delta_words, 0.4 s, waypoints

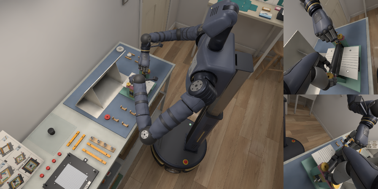R 68 1047 939, 1 100 0, -7 0 -100, 17, tips 15 25 124, 16 70 126, 6 43 74, -10 40 66, -22 40 59. L 10 1047 797, 0 100 0, 19 0 -98, 17, tips 15 -25 124, 15 -70 125, 6 -43 74, -10 -40 66, -22 -39 60. Base. Camera 1194, 3 82 57, 100 -4 0

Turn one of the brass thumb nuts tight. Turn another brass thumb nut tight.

R right 30 up 1 away 15 tipaway 0 close 1t501500499i499498499m500500500r500500500l500500500 L left 24 near 22 tipaway 0 close 1t500499500i500501500m500500500r500500500l500500500
